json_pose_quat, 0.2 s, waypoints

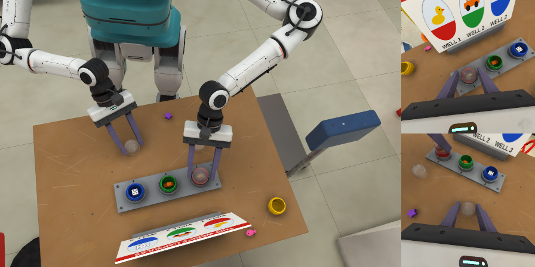R 481 57 24, 46 36 -81, 62 -78 0, 49. L 566 279 57, 55 -2 -84, -3 -100 0, 57. Base. Camera 835 212 925, -42 6 -91, -5 99 9
{"right": {"position": [0.481, 0.057, 0.024], "rotation": [0.100, -0.899, -0.312, -0.291], "gripper": 0.049}, "left": {"position": [0.566, 0.279, 0.057], "rotation": [0.005, 0.958, -0.016, 0.285], "gripper": 0.057}, "base": [0.000, 0.000, 0.000]}

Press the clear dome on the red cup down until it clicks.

{"right": {"gripper": 0.046}, "left": {"position": [0.568, 0.279, 0.075]}}
